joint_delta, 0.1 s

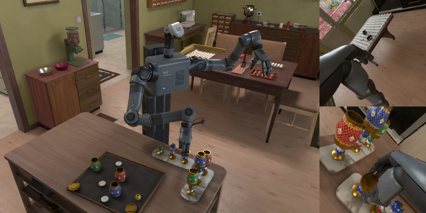R joints 28 34 -47 113 7 -109 94, 539 -159 101, -1 -1 -100, 73 -68 0, 49, tips 17 14 124, 26 79 125, 6 79 125, -14 43 56. L joints 0 77 47 120 85 -103 20, 424 462 445, 0 0 -100, -100 0 0, 96, tips 17 13 122, 29 -106 123, 6 -107 125, -18 -107 121. Torso joints 674. Camera 1442 -857 1020, -76 43 -49, 49 87 2

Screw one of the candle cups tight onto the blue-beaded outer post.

R492524499520509539459502t499499500i500502500m500502500r500500500 L500499500501499500500500
